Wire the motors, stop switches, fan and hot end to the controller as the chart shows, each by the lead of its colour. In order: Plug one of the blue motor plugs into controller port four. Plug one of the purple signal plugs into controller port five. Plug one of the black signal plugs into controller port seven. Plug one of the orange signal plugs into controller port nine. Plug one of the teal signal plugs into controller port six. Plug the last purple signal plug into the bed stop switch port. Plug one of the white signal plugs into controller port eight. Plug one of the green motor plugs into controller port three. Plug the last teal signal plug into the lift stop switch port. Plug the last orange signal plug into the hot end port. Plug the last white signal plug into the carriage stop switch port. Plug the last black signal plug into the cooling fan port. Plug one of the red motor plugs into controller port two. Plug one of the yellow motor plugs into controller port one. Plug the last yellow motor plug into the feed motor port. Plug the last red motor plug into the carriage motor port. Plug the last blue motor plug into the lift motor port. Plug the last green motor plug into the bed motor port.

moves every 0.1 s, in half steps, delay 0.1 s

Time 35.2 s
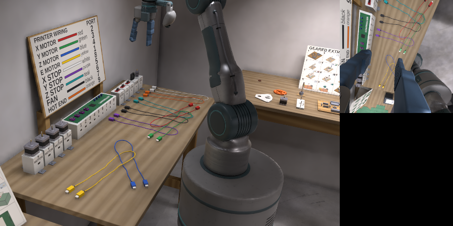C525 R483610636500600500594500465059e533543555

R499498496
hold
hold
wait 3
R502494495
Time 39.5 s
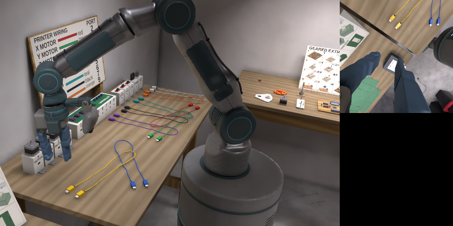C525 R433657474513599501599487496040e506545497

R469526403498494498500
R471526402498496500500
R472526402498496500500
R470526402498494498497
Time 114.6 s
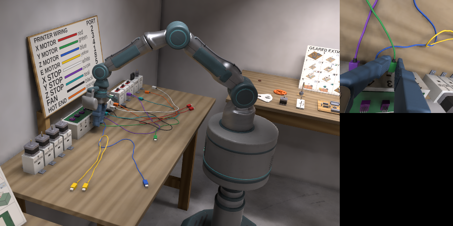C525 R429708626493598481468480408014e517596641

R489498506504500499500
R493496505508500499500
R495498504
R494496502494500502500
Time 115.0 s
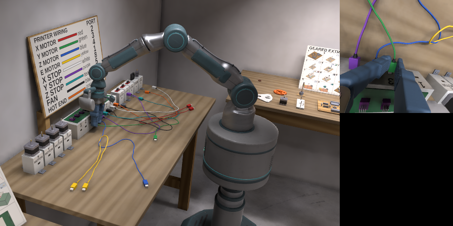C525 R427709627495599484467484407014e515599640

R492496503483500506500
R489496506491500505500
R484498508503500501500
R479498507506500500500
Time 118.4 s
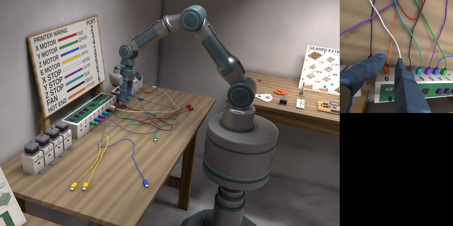C525 R455698681491598483455481413028e535581665

R547498595504508498503
R547496595502508499500
R547498595502506499500
R546500596502506499500
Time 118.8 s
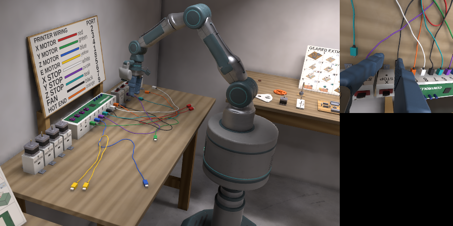C525 R465698702491598484450482415031e540580675

R545504592502506499500
R540508581502506499500
R531512565504506500500
R518508536
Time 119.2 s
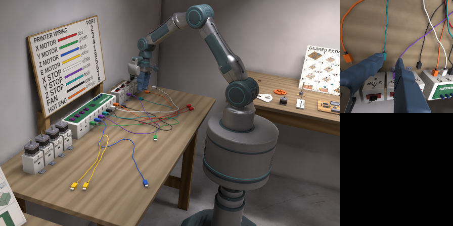C525 R474699722491598484447482417031e543583684

R505502508502500499500
hold
hold
hold
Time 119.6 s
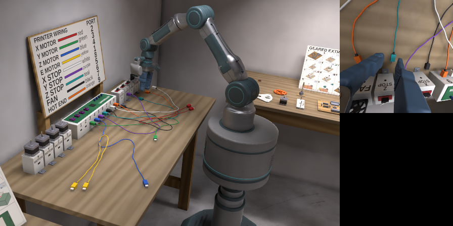C525 R476701727491599486446483418031e544584686

hold
R502496496
R501496494
hold
hold
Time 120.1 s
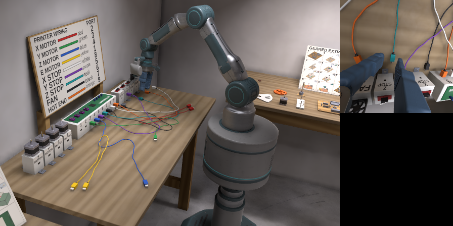C525 R476701727491599486446483418031e544583686

hold
R500518493500492500495
R497540488500486500492
R496548486500486500500
R497542490500490500500
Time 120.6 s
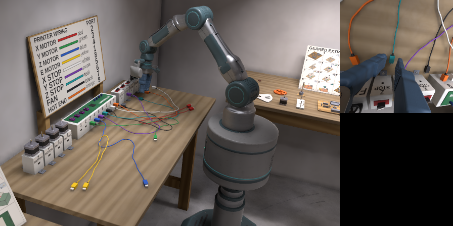C525 R475705726492599485450483415023e542585687

R499534494501494502500
R501528497
R503522496
R502518499500500500489
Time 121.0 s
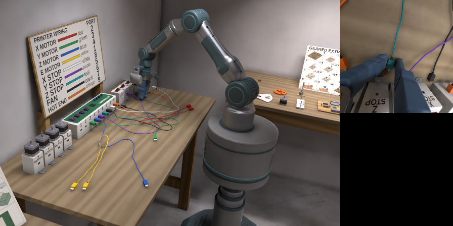C525 R475714725492599485455483413023e539589689

R503510501
R505500504
hold
hold
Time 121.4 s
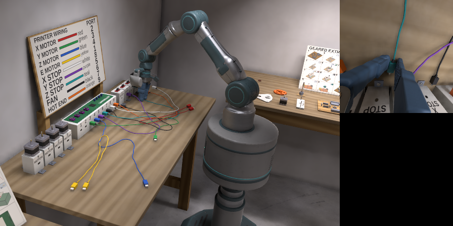C525 R475716725492599485455483413015e538591690

R502498499500500500492
R502498499500500500492
R502498499502500499492
hold
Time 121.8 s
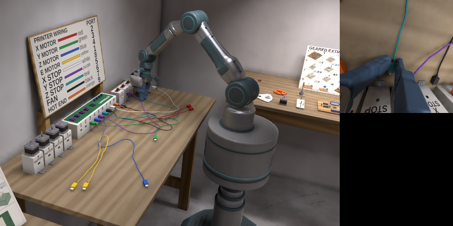C525 R475716725492598484455483413015e538591690

hold
R505480497
R509462500499498503500
R506448508499494503500
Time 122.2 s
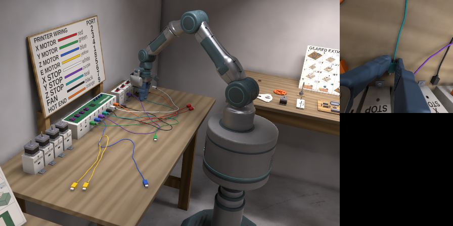C525 R476715725493599485454483413015e538590690

R502448517496488502500
R487468529496484500500
R476492535494482501500
R469508530496488502500
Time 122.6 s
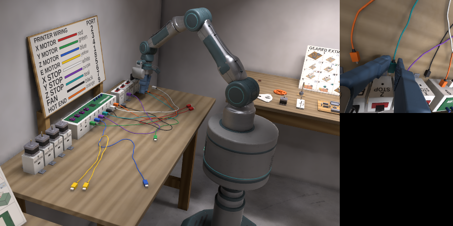C525 R475706729492598482462481410015e541588690

R472510521
R486504507
hold
R501496497
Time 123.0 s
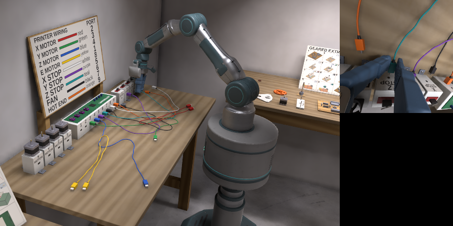C525 R470708735493598480467479408015e537595694

hold
hold
hold
R496502499500498500500
R488504502
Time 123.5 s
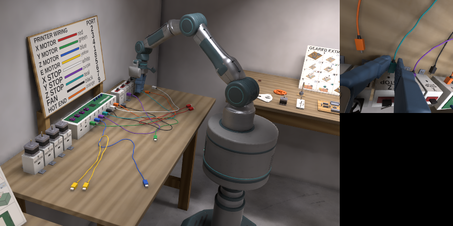C525 R470708735493598480467479408015e537595694

R484502503
R484498503
R486498503
R482498504
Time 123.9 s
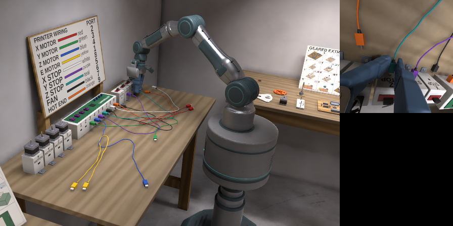C525 R466709736493598480468479408015e535598695

R479500505
R475500507
R477500506
R483500506
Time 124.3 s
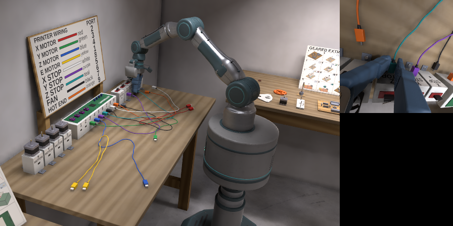C525 R464709736494598479467479408015e533601696

hold
hold
R492498503
R500498500501498502510
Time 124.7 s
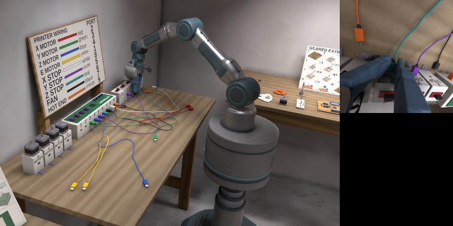C525 R464709736494598479467479408015e533601696

R501498497501500502504
hold
hold
R504494499
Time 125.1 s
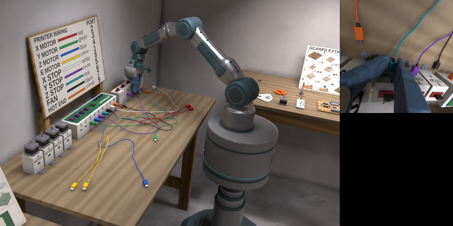C525 R464709736493598480467478408019e533600696

R506484500
R509470501
R515460499
R521456499502498499508
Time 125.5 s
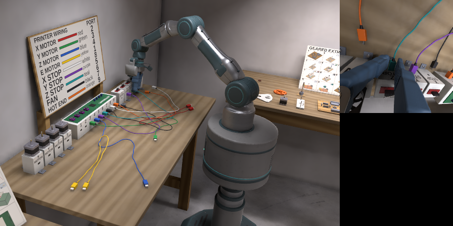C525 R465705737493598480467478408019e534598696

R536462511502492499500
R550472527502484499513
R558488549504476499500
R557498561506470498500
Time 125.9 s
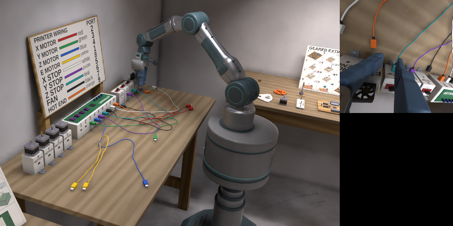C525 R473698741495598481475480405032e540593695

R553508560503472497500
R544512547504478497500
R525508525504488500500
hold
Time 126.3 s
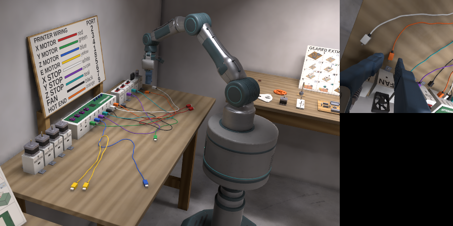C525 R483701753499598482493482402032e543595701

hold
hold
R502518492500502500494
R501540488500504500492
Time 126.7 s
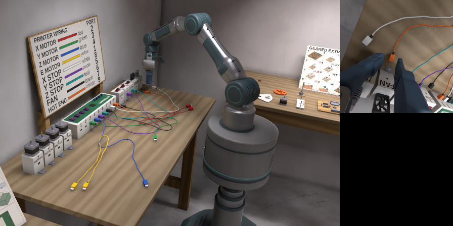C525 R484701753499599483494483402032e543595701

R499546488500504500500
R499542490
R501534492
R502526496
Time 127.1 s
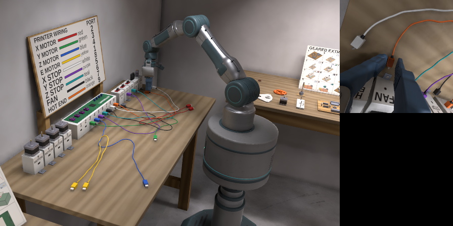C525 R484711751499599483492483402024e541598702

R502522498
R502518500500502500489
R502510502
R502500504
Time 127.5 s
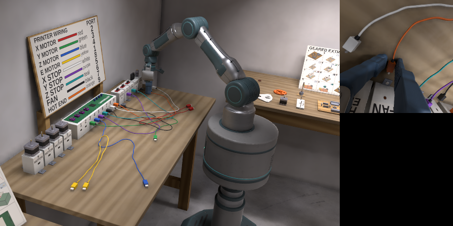C525 R484716751499599483491483402024e540601704

hold
hold
hold
R500498500502498500492
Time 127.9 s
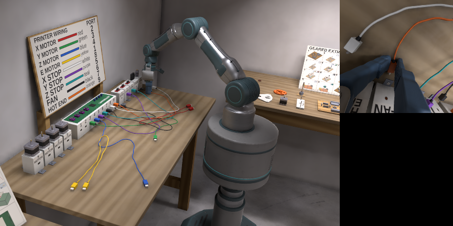C525 R484716752499598483491483402015e540601704

R500498500502498500492
R502498498500500500492
hold
hold
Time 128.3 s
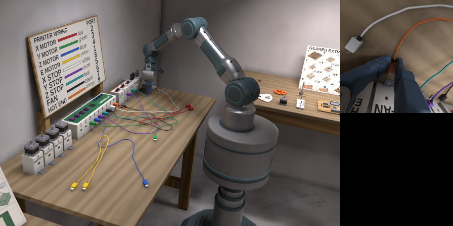C525 R484716752499599483491483402015e540601704

hold
R504476498
R508450499500502500500
R510426503500504500500
R511420509498508500500
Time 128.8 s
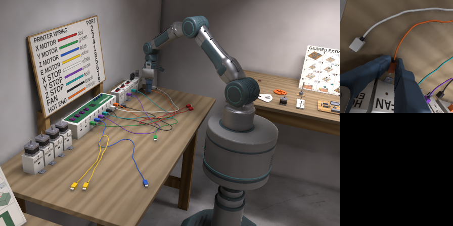C525 R484711752499599483490483402015e542599703

R505438526496520500500
R499466540496530500500
R487506545496530501500
R479532540497522503500
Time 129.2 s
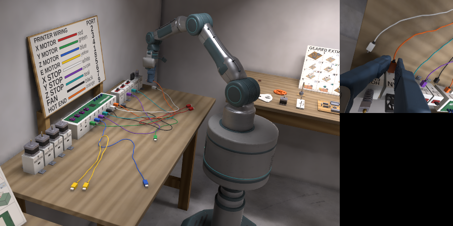C525 R485699758496598481477481405015e545597704

R479544527499512502500
R482536516
R489518506
R497504499
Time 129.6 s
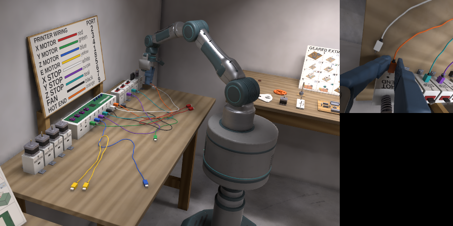C525 R481707765493598480467479408015e542607710

hold
hold
R496500499
R489502500
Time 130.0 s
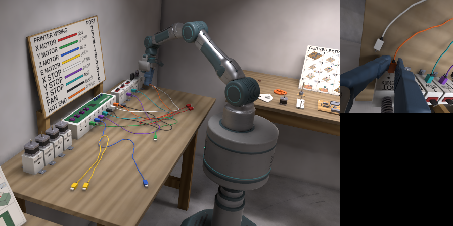C525 R480708765493598480467479408015e541607710

R485500501
R484496502500498500500
R484496503
R484498503
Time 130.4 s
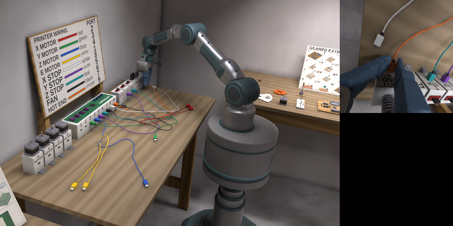C525 R477709766493598480468479408015e539610711

R480498505
R477500506
R482500504
hold
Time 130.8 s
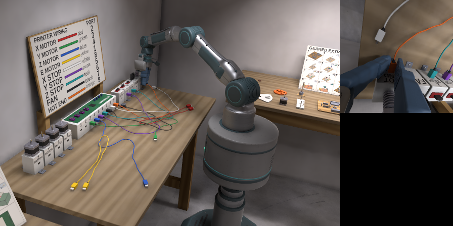C525 R475709767494598479468479408015e538615712

hold
R492498501
R500498500501500502510
R499498498501500502504
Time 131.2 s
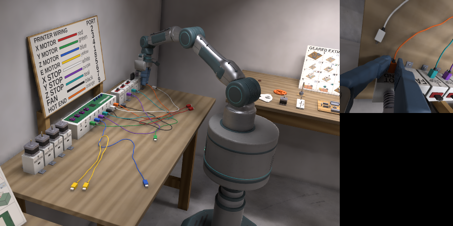C525 R475709767494598479467479408015e537615712

R502498499
hold
hold
hold
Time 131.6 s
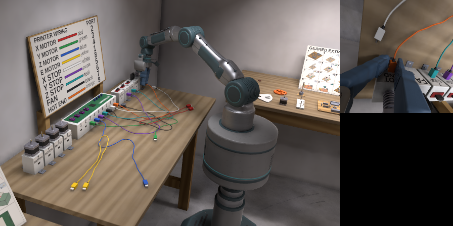C525 R474709767494598479468479408019e538614712

R504494499
R506482500
R511468501500500500503
R518456498
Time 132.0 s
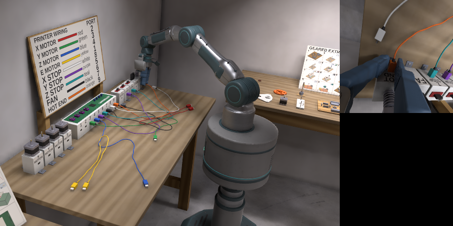C525 R475708767494598479468479408019e538613712

R528454495502504499506
R547468503504514499500
R563486516504526499505
R569500526504532499500
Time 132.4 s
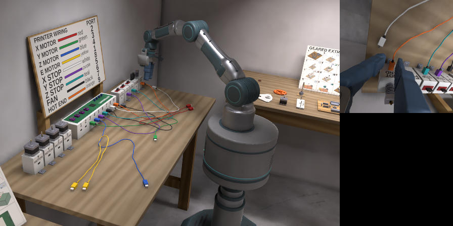C525 R481700768493598481463480409027e543605710

R561506527505530497500
R537504514504518498500
hold
hold
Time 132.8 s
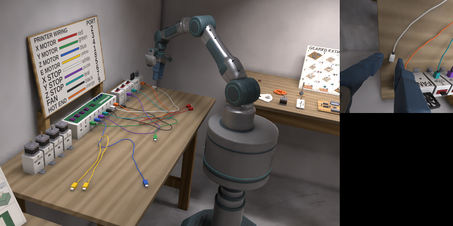C525 R493701773491598485446483418032e550599710

hold
R498518494502500499494
R495538489502498499491
R492546488500498500500
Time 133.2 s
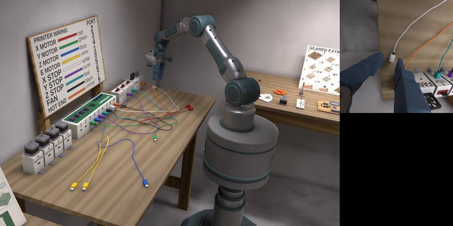C525 R493702773491599486446483418031e549600711

R495540492
R498534494
R501528494
R501522497
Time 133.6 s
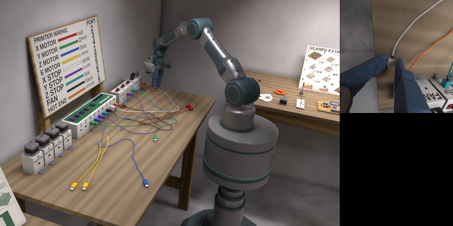C525 R491712771491599486446483417023e547603712

R502516499501498502489
R504508502
R505500504
R504498502
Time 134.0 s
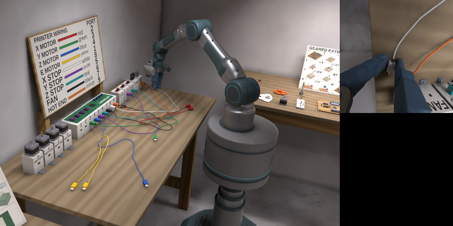C525 R492716771491599486447483417023e547605713

hold
R501498497502500499492
R501498497500500500492
R501498497500500500492
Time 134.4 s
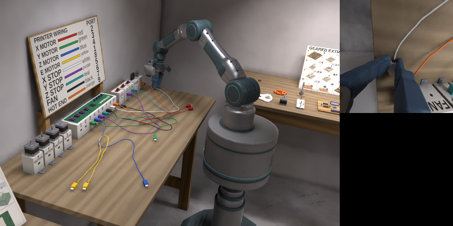C525 R492716772491599486447483417015e547606713

hold
hold
R505478492
R506454487
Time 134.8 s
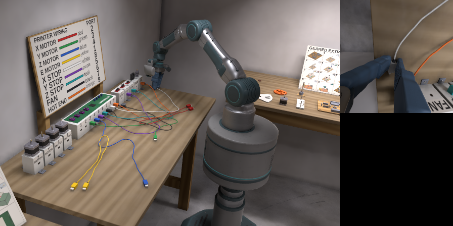C525 R492716772491599486447483417014e547606713

R504432481
R501426471500498500500
R488436448498494501500
R475454423498492501500
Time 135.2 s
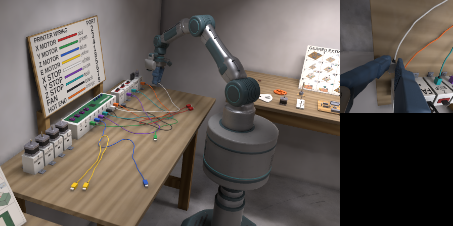C525 R492704768491599486447483417014e549597708

R464476410498490501500
R458490404497490499500
R456498405497492499500
R458498405498492501500
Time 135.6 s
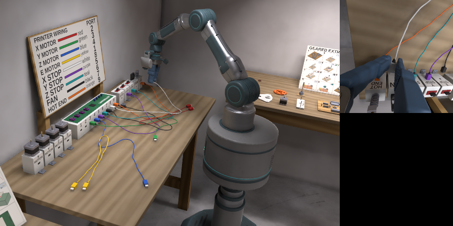C525 R485698750492598485453483413014e547589698

R459496404497490504500
R459496404496490502500
R457496405498490501500
R457498405498490501500
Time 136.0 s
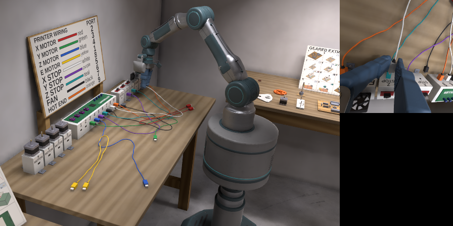C525 R476698730492598483459481411014e544585688

R457500405496492502500
R456504412496492502500
R457520433498494501500
R461534457498496501500
